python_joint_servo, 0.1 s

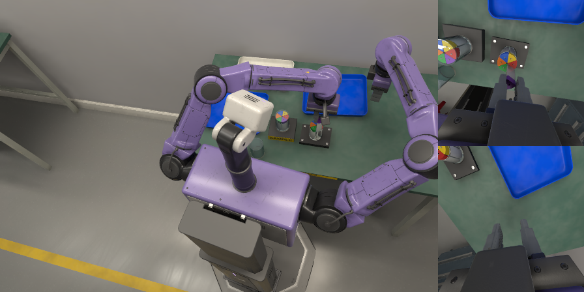R joints 148 40 37 90 -18 -102 -29, 519 -285 191, 0 0 -100, 100 -3 0, 34. L joints 142 -11 62 79 -3 -88 99, 392 -134 161, -1 0 -100, 12 -99 0, 18. Torso joints 592. Base. Camera -252 -227 1257, 35 31 -88, 37 -91 -17
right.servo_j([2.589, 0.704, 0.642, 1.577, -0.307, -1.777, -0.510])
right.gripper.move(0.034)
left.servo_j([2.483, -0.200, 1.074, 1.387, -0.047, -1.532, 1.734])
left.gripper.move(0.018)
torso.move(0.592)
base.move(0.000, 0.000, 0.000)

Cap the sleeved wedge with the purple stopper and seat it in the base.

left.servo_j([2.476, -0.202, 1.066, 1.400, -0.062, -1.507, 1.728])
left.gripper.move(0.009)
